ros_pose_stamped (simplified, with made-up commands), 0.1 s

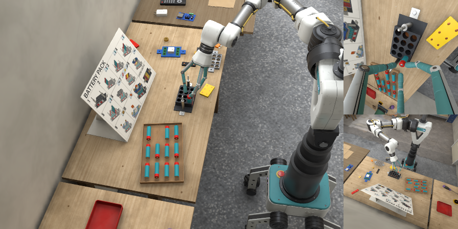R 561 -129 890, 28 40 -87, -94 29 -17, 26, tips 0 -20 200, 17 10 199, -17 10 200. Base. Camera 380 973 2176, 15 -60 -79, -98 -17 -6
pose: {position: {x: 0.5609, y: -0.1292, z: 0.8896}, orientation: {x: -0.593, y: 0.764, z: 0.075, w: 0.243}}
gripper: {position: 0.0262}
thumb: {thumb_x: 0.0000, thumb_y: -0.0195, thumb_z: 0.1996}
index: {index_x: 0.0172, index_y: 0.0099, index_z: 0.1994}
middle: {middle_x: -0.0166, middle_y: 0.0096, middle_z: 0.1995}
base: {forward: 0.0000, left: 0.0000, turn_left: 0.000}

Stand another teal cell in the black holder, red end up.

pose: {position: {x: 0.5827, y: -0.0900, z: 0.9215}, orientation: {x: -0.450, y: 0.855, z: 0.150, w: 0.209}}
gripper: {position: 0.0269}
thumb: {thumb_x: 0.0000, thumb_y: -0.0197, thumb_z: 0.1995}
index: {index_x: 0.0176, index_y: 0.0100, index_z: 0.1994}
middle: {middle_x: -0.0171, middle_y: 0.0097, middle_z: 0.1995}
base: {forward: 0.0001, left: 0.0001, turn_left: 0.000}
